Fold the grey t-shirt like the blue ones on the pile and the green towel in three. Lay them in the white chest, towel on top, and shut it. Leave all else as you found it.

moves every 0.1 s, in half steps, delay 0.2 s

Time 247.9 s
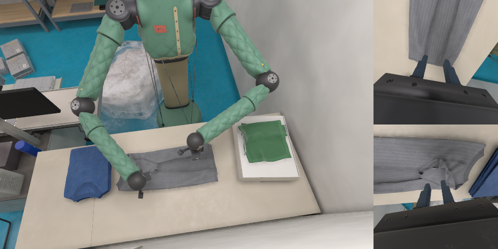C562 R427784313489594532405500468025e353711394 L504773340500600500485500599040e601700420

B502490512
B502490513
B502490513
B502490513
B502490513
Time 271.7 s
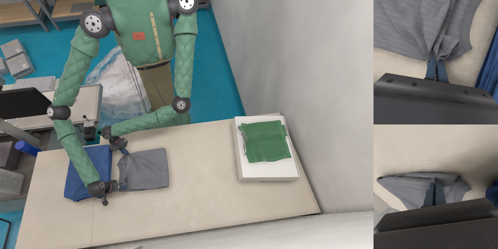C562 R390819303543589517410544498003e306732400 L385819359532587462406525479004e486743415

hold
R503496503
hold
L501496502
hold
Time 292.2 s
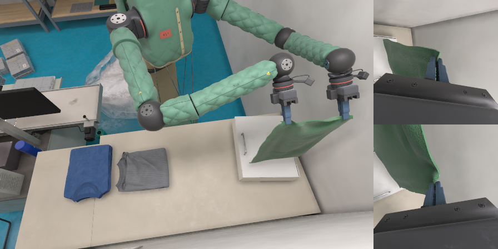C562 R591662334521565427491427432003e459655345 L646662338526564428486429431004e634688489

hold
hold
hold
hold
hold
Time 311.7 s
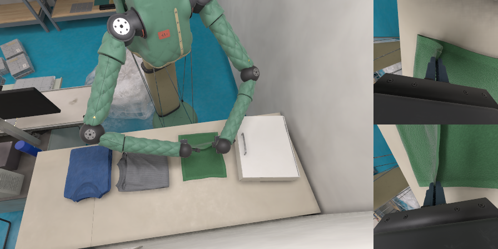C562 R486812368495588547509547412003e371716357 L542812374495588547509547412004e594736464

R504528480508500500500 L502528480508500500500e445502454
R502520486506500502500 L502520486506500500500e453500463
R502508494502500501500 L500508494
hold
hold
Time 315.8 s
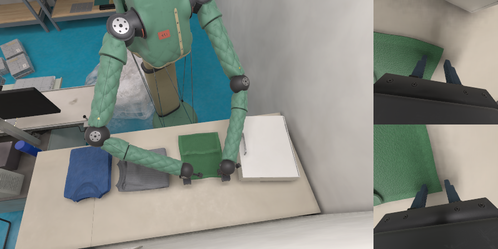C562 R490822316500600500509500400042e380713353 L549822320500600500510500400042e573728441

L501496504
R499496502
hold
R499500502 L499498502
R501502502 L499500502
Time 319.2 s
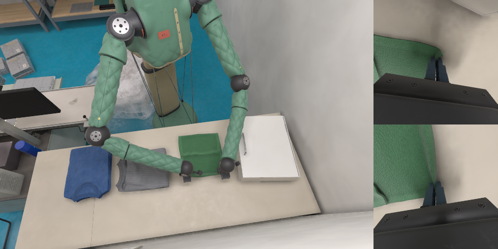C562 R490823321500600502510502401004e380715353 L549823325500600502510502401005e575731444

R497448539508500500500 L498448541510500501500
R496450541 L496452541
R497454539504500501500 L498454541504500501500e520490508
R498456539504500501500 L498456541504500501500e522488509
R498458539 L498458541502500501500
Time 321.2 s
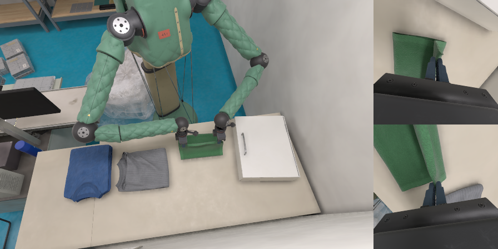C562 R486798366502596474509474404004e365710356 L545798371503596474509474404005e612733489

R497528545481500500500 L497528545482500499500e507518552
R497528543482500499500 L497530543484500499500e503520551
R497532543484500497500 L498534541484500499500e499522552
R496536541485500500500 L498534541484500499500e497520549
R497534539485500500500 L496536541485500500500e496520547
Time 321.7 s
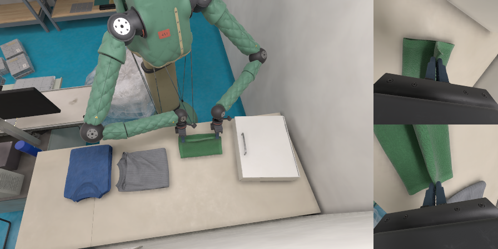C562 R485806377504590457508457410004e369720360 L543807383504591458509458410004e615739506

R497534539486500498500 L497536539485500500500e494520546
R497526530488500498500 L497526530488500498500
R499520525492498500500 L499520525490500499500
R500510513 L500510513
hold
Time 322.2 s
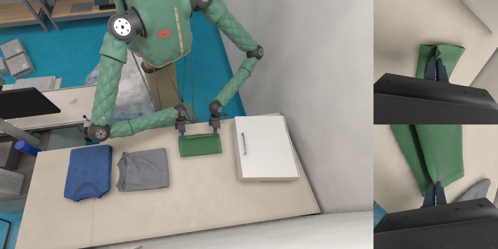C562 R484816387505585447508447416004e373729364 L542816392505585447508447416004e614744520

hold
R499498502
hold
hold
hold
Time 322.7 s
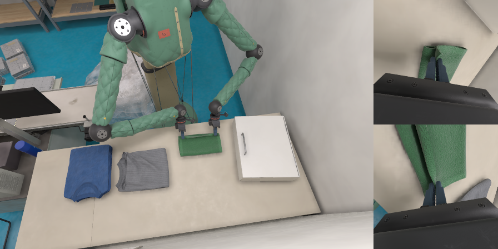C562 R484817387505584446508446416004e374731365 L542817393505584446508446417004e613745522

R499500491494502500500 L500500492496500499500
R497502482490502499500 L501500484492500498500
L499500489
R499498498 L499498498
Re511496493
hold
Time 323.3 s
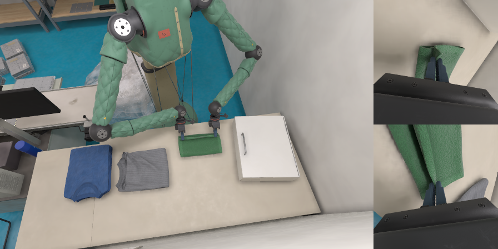C562 R483817385505582443507443418004e374731365 L543817391506582443508443418004e612746522

hold
R501496502499498502514 L501496502498500501514
R503494505 L501494504
hold
hold
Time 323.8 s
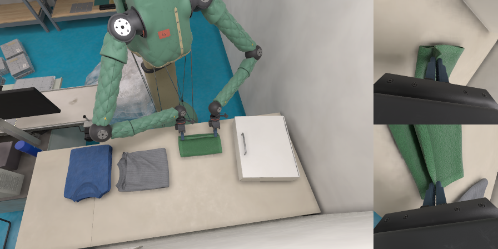C562 R484817385505582443509443419004e374730364 L543817391505582443508442419007e612747522

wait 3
R499498502
hold
R498498501
hold
R499498502
hold
hold
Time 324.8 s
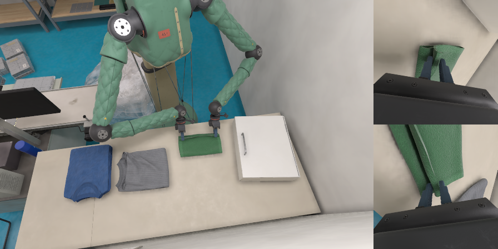C562 R483817385505582443509443419018e374730364 L543817391505582442508442419018e612747522

R500496515 L499496516
R497492530501500498505 L497492530502498501506e507492511
R495482543 L495484543e512488514
R496472547502500499512 L497474545504500499512
R498466541508500500500 L498466541508500500500
R498458529512500502500 L498456527510500501500
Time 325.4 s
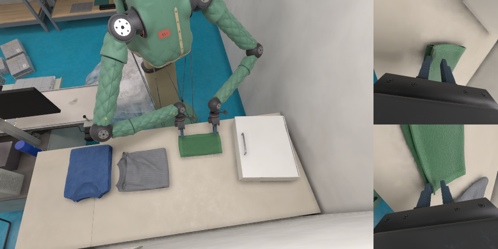C562 R483815392506582443508443418030e375732365 L542815398506582444509443418031e614745526

R498454512518500501500 L498454512518500501500
R499452502525500501500 L499452502525500501500e516470448
R500448492527500502500 L499448491529500502500e516466436
R500448487526500504500 L500448487529500502500e509472436
R499456489522500503500 L500454487522500503500e504478445
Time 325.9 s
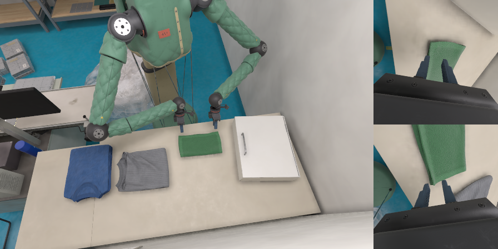C562 R483803396505591458509458410030e371728364 L542803402505591458509457410030e618739523

R500468494516500501500 L500466492516500501500
R501480498508500500500 L501480498
hold
hold
hold
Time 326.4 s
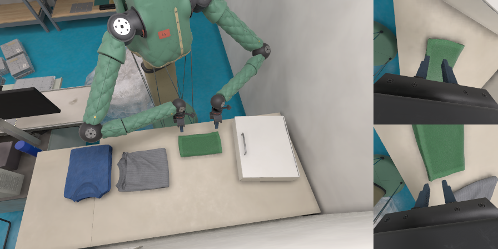C562 R483795394503596472509472404030e367720360 L542795399503596472510472404030e620734512

hold
hold
hold
L500498500
hold
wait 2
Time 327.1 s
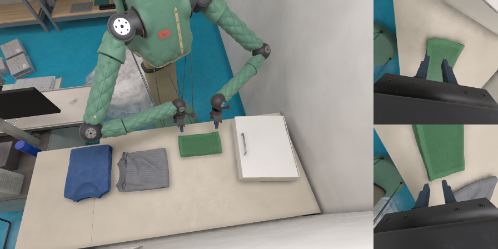C562 R483795394503596472509472404030e367720360 L542795399503596472510472404030e620734511

L502494501507506498497
L506490495512514495500
L509486490515518492500
L512486489518522489500
L512484489521526487500
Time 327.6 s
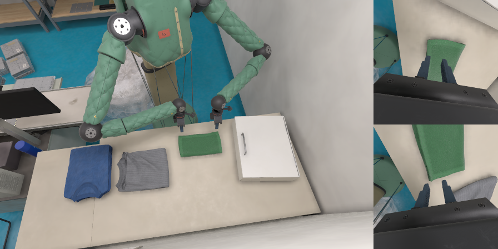C562 R483795394503596472509472404030e367720360 L543794398504597478503478403027e620733508

L512482489522526488500
L514482488522524488500e498466439
L514482488522524488500
L514480488521526487500
L514482490520526489500
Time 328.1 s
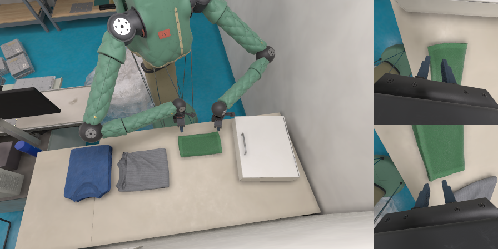C562 R483795393503596472509472404030e367720360 L546790394512599496478499402027e620725494

L514480488522524490500
L514480488522524488500
L514480488521526487500
L514482488521526487500
L519484487521526487500e485466445
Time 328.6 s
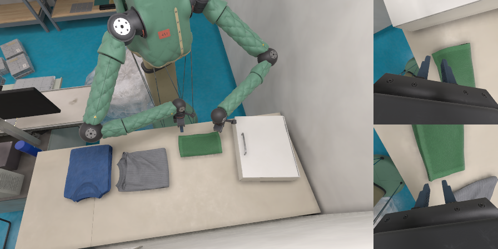C562 R483795394503596472509472404030e367720360 L550785390523597512457522412027e619717480

L517486484518524489500e488450442
L524488482515526486500e490438443
L526492483511528485500e490446451
L529496482509530486500
L529500480509530486500
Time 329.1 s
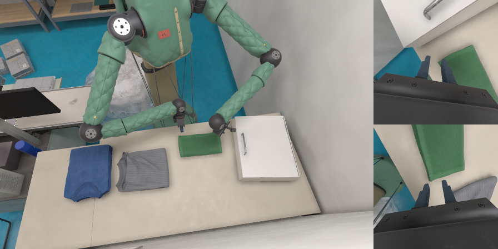C562 R483795393503596472509472404030e368720360 L555782385539590521441542431027e616705466

L530498478509530486500
L529498480507530485500
L530498478507530485500
L527500479509530486500
L527498479509530486500
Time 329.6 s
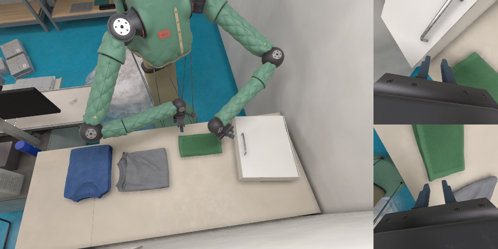C562 R483795394503596472509472404030e368720360 L564783379556582514431556454027e615697459

L527498479509530486500e487472473
L528498477507532485500
L528498477507530485500
L528498477509530484500
L528498477509530486500
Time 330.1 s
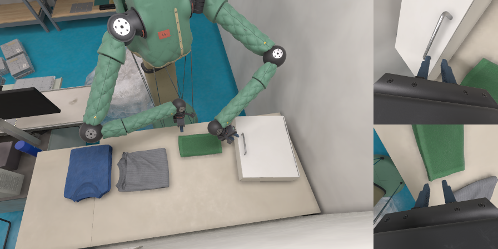C562 R483795393503596472509472404030e368720360 L571783372569572502430568480027e613689453

L522498482505524489500
L516498488505518491500
L507498496
hold
L499496502
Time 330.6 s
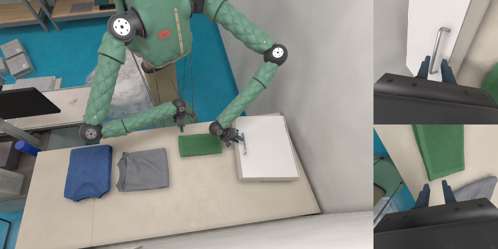C562 R483795394503596472509472404030e368720360 L577784366576564490436576500027e612684450

L499496502500502500500
Le492500491
hold
hold
hold
hold
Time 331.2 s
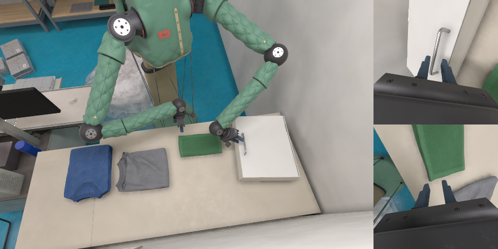C562 R483795394503596472509472404030e368720360 L577783366576564490436577501027e611683450

L501496504
L500496506
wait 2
L501498502
hold
L508502502
L519512500498498499500
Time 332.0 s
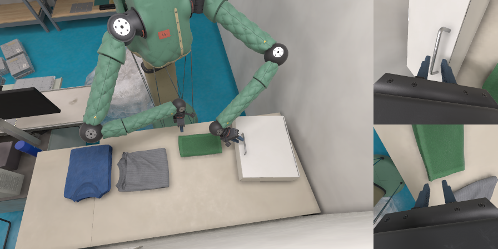C562 R483795394503596472509472404030e368720360 L577783367576564490436576501027e612682450

L528518498
L532520497
L532522499
L529522501
L523514501e496508499
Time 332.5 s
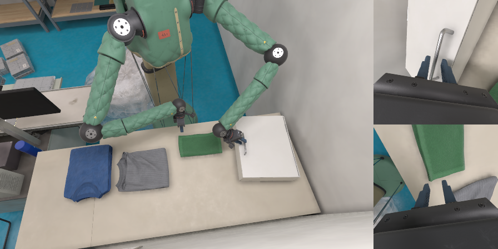C562 R483795394503596472509472404030e368720360 L584788365576564490436577500027e612684451

L510504501
hold
hold
hold
L501496502498500499480
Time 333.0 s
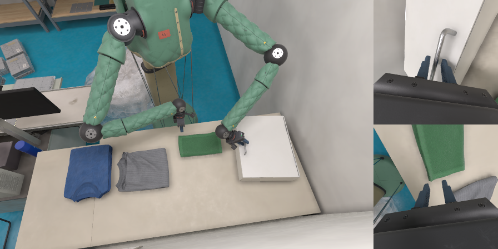C562 R483795394503596472509472404030e367720360 L587791365576564490436577500027e613686452

hold
hold
hold
hold
hold
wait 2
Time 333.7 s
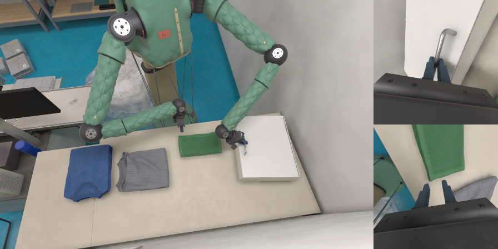C562 R483795394503596472509472404030e368720360 L587791365576564489436577500010e613685452

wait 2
L501494502499498502500
L501488502499498504500
L503480503498498506500
L503476503498498506500
L503476503498498506500
L503478503498498506500
L505476504499498504500
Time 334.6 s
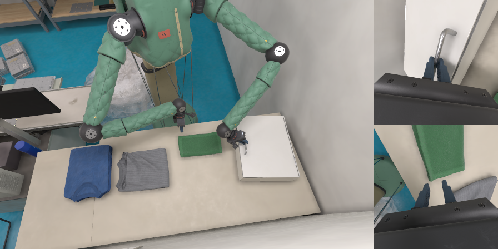C562 R483795393503596472509472404030e367720360 L588788365574567490433574500010e615684454

L505474504499498504500
L505474504498498506500e504488501
L505478504498498506500
L503480503
L503484503498498501500
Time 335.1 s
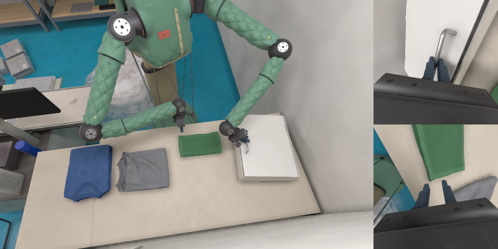C562 R483795393503596472509472404030e367720360 L588783365570571490429570500010e618680457

hold
hold
hold
hold
hold
L505484504499498504500
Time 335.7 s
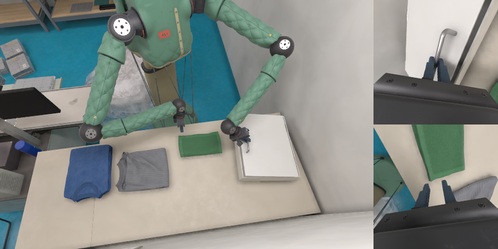C562 R483795394503596472509472404030e367720360 L589781365568572490427569500010e619678458

L509470505500498508500
L515458505499498510500
L518450503498498512500
L522446505498498512500e520472523
L524446503498498512500
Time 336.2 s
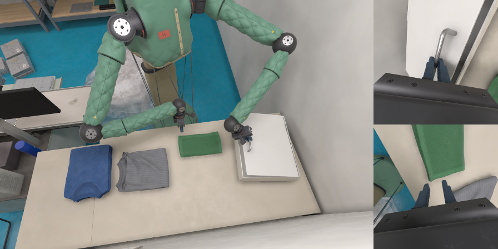C562 R483795393503596472509472404030e367720360 L591775365563577490423564500010e622676462

L526448504498498512500
L528448504498498512500
L530450505499498510500
L534450506500498508500
L534454504500498508500e510482516
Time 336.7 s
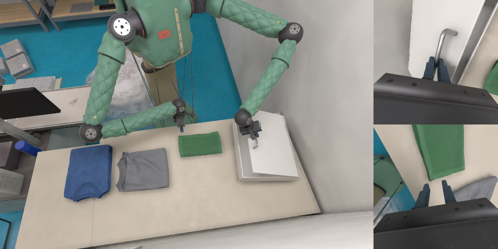C562 R483795394503596472509472404030e367720360 L597761365553584489415553500010e629668471

L536454505500496508500e510480516
L540456506500496506500e509482513
Re506498494 L542458507501498504500
L544458505501498504500
L546458506501496504500
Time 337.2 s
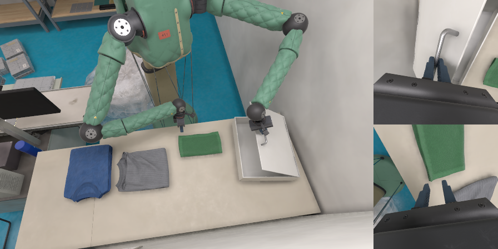C562 R483795394503596472509472404030e367720360 L605749365546588489411546500010e634661479

L546464506499496504500
L548464506499498504500
L550468507501498504500
L552468508
L553470506501496502500
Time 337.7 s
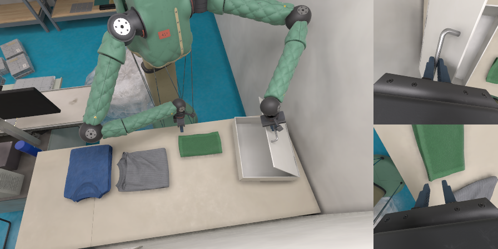C562 R483795394503596472509472404030e368719360 L616739365541590488409542501010e637656486

L555472506
L555474506
L555476506500498500500
L556480507499498502500e500494500
L558480507499496502500
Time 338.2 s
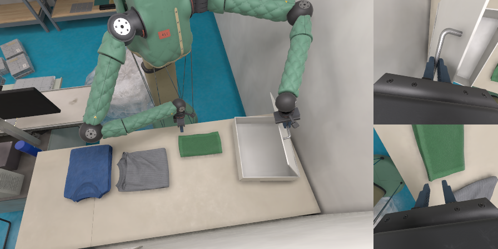C562 R483795394503596472509472404030e368719360 L629731365539591489408539501010e639654491

L560482508
L558486509502496501500
L556488509501498502500
L558490509
L560492508500496500500
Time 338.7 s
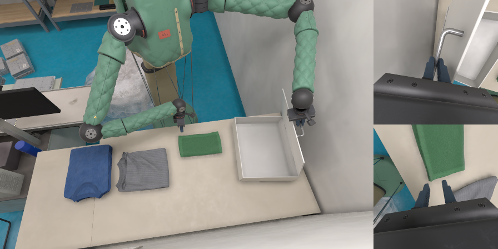C562 R483795393503596472509472404030e368719360 L644726365537592489407537500010e641651495

L558494509502496501500
L548496508e495506484
L537498509500496500500e495502484
L520498508500496500500
hold
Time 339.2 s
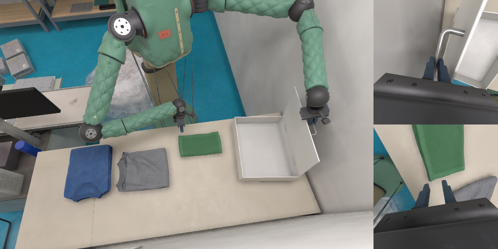C562 R483795393503596472509472404030e368719360 L657724365536593489407536501010e642652497

hold
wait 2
L508500509
L516500509
L522502509
L527504508502496501500
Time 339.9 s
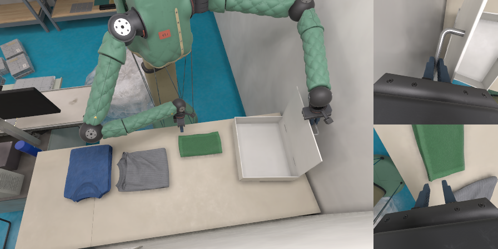C562 R483795394503596472509472404030e367719360 L659724365535593489407536500010e642651498

L529504509501496502500
L527504508
L531506507501496502500
L538506507
L540508506501496502500
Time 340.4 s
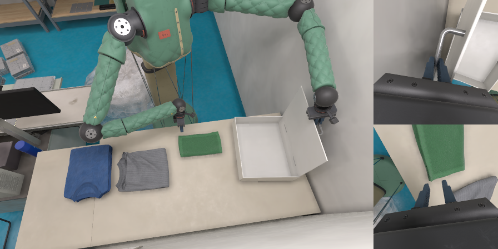C562 R483795394503596472509472404030e367719360 L664724365534593489406534500010e642652498

L539508508501498502500
L536508507
L529508509500496500500
hold
L512506508
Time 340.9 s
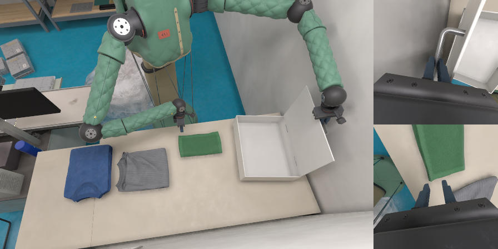C562 R483795394503596472509472404030e368719360 L671724365531594489405531501010e641653497

hold
hold
hold
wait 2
L508506509
L504506507
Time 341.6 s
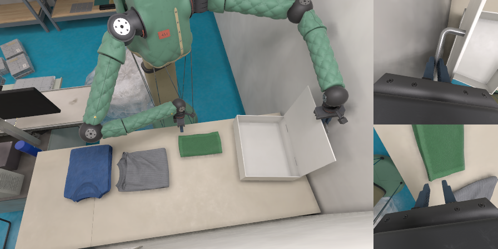C562 R483795394503596472509472404030e368719360 L672724365531595489405531500010e641654497

L502508507
L500508506501496496500
L498510506
L498510506e492502477
L499510504501498498500
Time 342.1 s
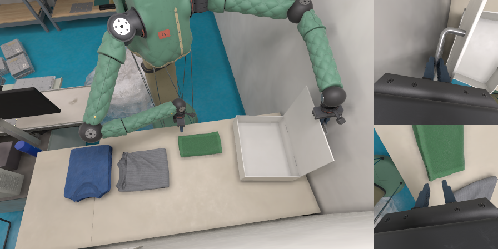C562 R483795394503596472509472404030e368719360 L670724365532594490405532500010e641654497

L499510504
L499510504
L499510504501496498500
L499510504
L499510504499498498500
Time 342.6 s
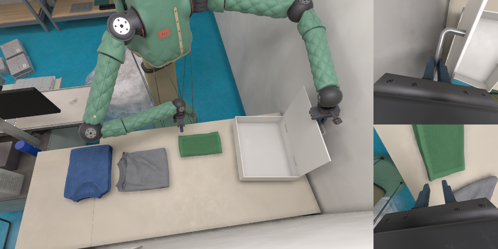C562 R483795394503596472509472404030e368719360 L667724365532594490405533500010e641652496

L499510504499498498500
L499510504
L501508504
L503508503
hold
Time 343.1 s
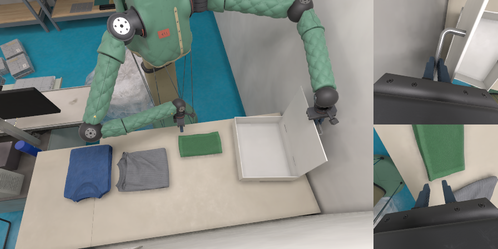C562 R483795394503596472509472404030e368719360 L664724365534594490406534500010e641652496

L503508505501498498500
hold
hold
hold
hold
hold
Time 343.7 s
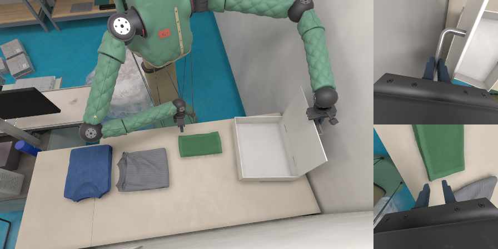C562 R483795394503596472509472404030e368719360 L664724365534593491406535500010e641652496

L499494504500500500500
hold
hold
hold
L496492505500500500500
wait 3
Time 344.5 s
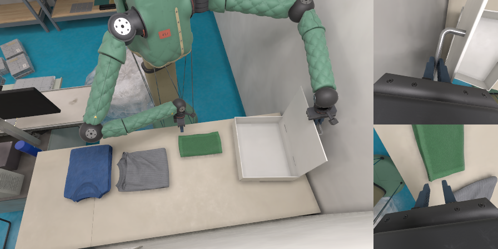C562 R483795394503596472509472404030e368719360 L664724365534594491406534501010e641652497

hold
hold
hold
hold
L497496503500500500511
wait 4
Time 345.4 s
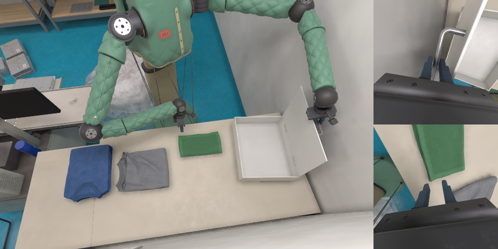C562 R483794394503596472509472404030e368719360 L664724365534594491406534501021e641652497

hold
hold
hold
hold
hold
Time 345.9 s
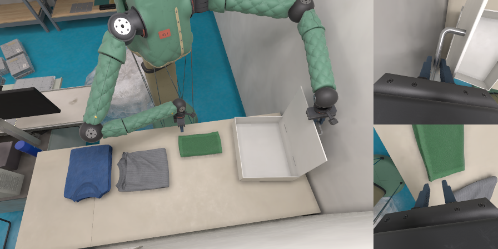C562 R483795394503596472509472404030e368719360 L664724365534594491406534501021e641652497

hold
hold
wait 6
L496494501498496499500
hold
L496496501
